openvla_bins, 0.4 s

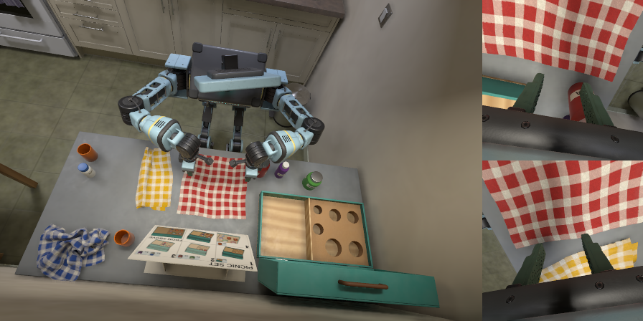R -224 32 1054, -14 43 89, -7 90 -44, 54. L 31 59 1079, -14 42 90, 7 -90 43, 54. Base. Camera 1111, 13 -43 -90

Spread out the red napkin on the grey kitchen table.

115 157 154 128 129 130 125 107 157 152 128 131 129 125 128 128 128
